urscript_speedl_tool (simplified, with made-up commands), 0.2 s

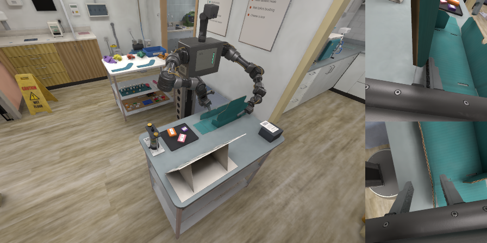R 236 741 1016, 40 89 20, 54 -5 -84, 50. L 495 779 995, -77 41 -48, -54 -3 84, 2. Base. Camera 1659, 3 66 75, 100 -4 0

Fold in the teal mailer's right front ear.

right: speedl(in_tool([-0.169, -0.121, -0.067, 0.16, 0.32, 0.06]), a=5)
right: rq_move(138)
left: speedl(in_tool([0.000, 0.000, 0.000, 0.00, 0.00, 0.00]), a=5)
left: rq_move(255)
set_base([0.000, 0.000, 0.00])
